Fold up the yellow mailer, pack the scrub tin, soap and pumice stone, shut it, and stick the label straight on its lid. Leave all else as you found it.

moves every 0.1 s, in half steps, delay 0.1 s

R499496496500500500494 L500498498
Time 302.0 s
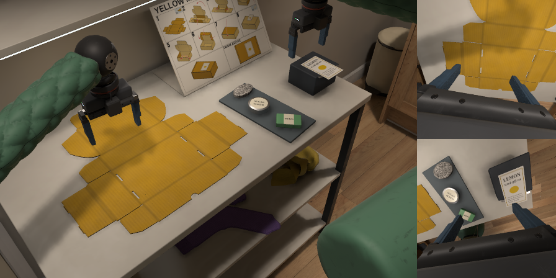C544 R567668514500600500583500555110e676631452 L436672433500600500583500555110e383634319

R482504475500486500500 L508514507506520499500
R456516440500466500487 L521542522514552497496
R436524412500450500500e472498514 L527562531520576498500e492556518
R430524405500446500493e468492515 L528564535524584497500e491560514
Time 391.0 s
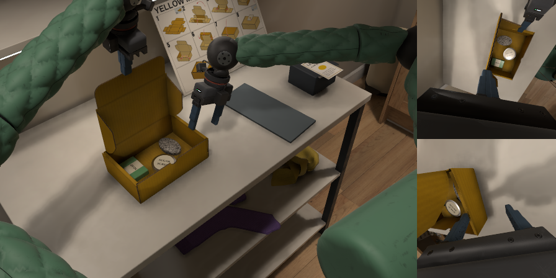C544 R489697465472593475569537562082e630643472 L447641449487598515567520428000e396620334

L536538457503502503500
L532550460503500503500
L526560468500500502500
L519566473
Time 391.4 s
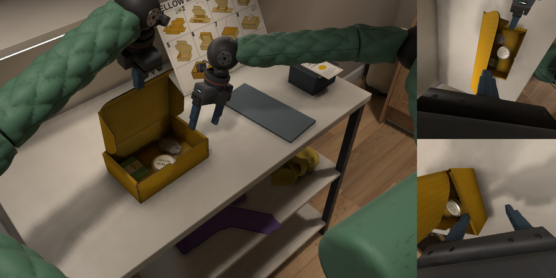C544 R489697465472593475569537562082e630643472 L454646442485597517566523429000e394621331

L514564481e487530499
L503560493500500500500e490528502
L493556506e493528508
L481552516
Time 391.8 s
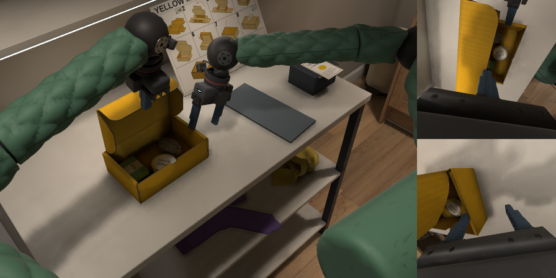C544 R489697465472593475569537562082e630643472 L456659440484597517566523428000e391626330

L476544522
L483528516
L495504503
L504460491
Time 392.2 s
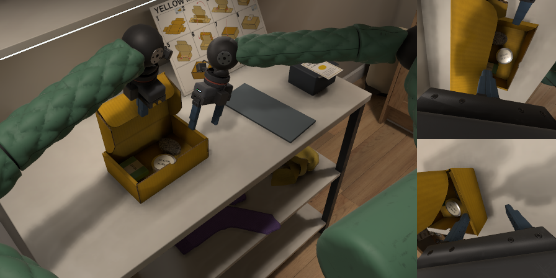C544 R489697465472593475569537562082e630643472 L452666443485597517566523428000e390630331

L508420488500500500510
L495392503500500500509e520456508
L475394526500500498540e527458519
L449428556492500493540e526482537
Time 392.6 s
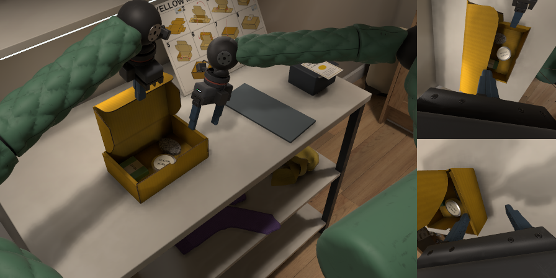C544 R489697465472593475569537562081e630643472 L452650443485597517566523428000e392624331

L432466572487500488540e526508554
L448494552490500492540
L478498519497500497540
L498496498500500500540
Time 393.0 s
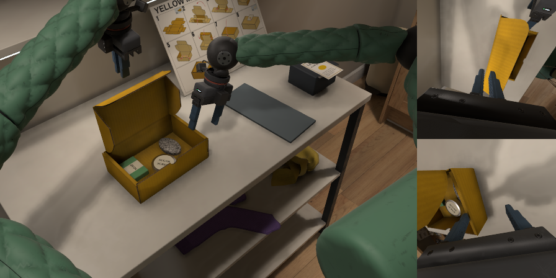C544 R489698465472593475569538562082e630643472 L442643455491599510567514427023e397622338

L499498496500500500530
hold
L500500498
hold
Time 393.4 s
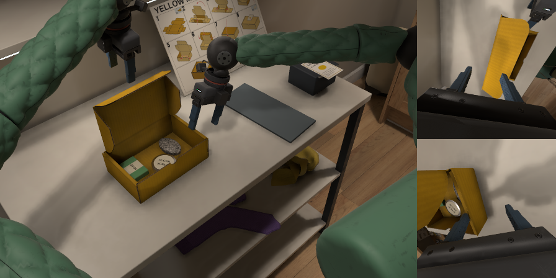C544 R489697465472593475569537562082e630643472 L442643455491599510567514427064e397622338

hold
hold
hold
L499498496
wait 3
L503520493
L506542490
L508556488
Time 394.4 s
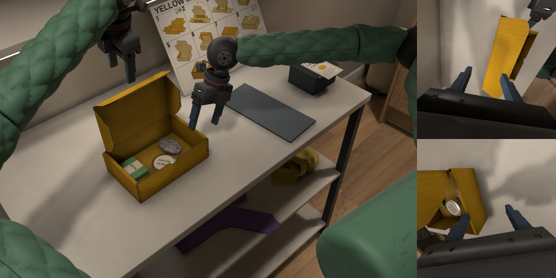C544 R489697465472593475569537562082e630643472 L442644454491599510567514427064e396623338

L509552486500500500494e489526498
L511552485
L511548483502500502481
L521538473505500503500
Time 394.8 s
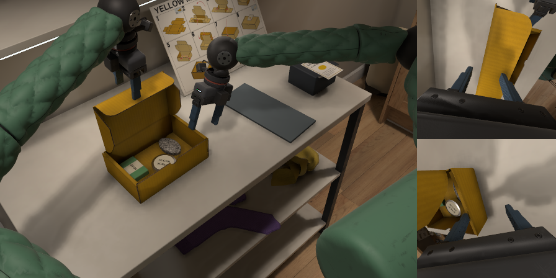C544 R489697465472593475569537562082e630643472 L444656452491599510567514427058e394627336

L534530460508500507500
L539542453508500509500
L537556455508500509500e486516485
L534568458506500507500
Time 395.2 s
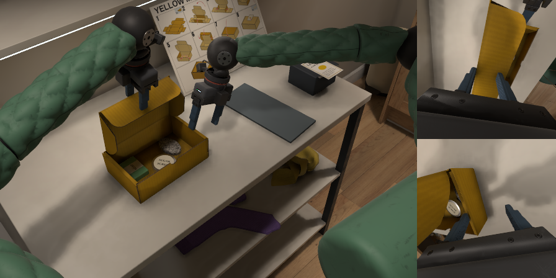C544 R489697465472593476569537562082e630643472 L450659445485597517566523429045e391628332

L531578463506500507503
L522584471505502505500
L516590478503502503505
L516570480502500502500
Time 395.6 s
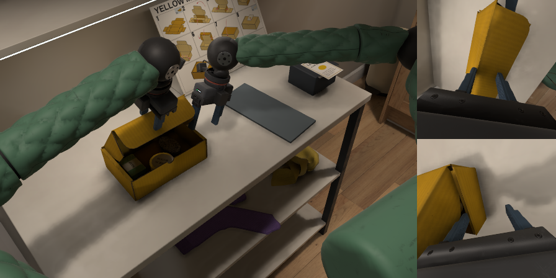C544 R489697465472593475569537562082e630643472 L458672437478594525564533431049e388633328

R504514499 L520550477e494520501
R506504501 L513542483500500500497
R510490506 L508538490498500500496
R522472516 L506532490500500500490
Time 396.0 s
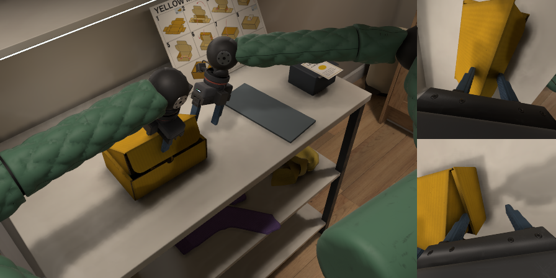C544 R489697465472593475569537562082e630643472 L461682433476594526563535431049e387635328

R530454524 L510526488500500500511
R532440524 L511524483
R527436519e509482494 L513522483500500500530
R522438516e505482495 L511524483
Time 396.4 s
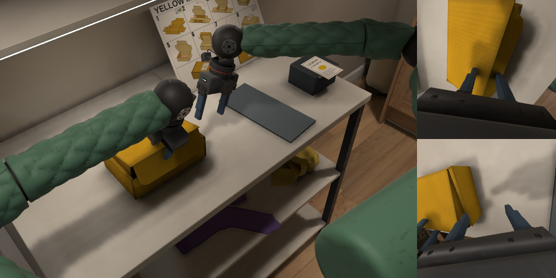C544 R494690470474594477569535563080e634640471 L463688432476594525563535431052e387637329

R520442516e501484496 L511526483
R513462512 L508528488
L507528492
L503524495500500498500
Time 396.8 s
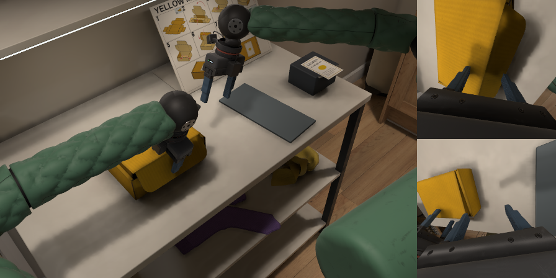C544 R498679474475594477569534563080e637636469 L465694429476594526563535431070e386640329

L502516498
L500512498
hold
L501498496
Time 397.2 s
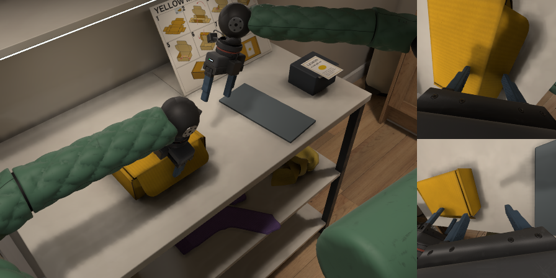C544 R498679473475594477569534563080e637636469 L465696429476593526563536431071e386641329

L500480492e502494500
L491454479e496482480
L480430463e490476461
L473420453e487476452
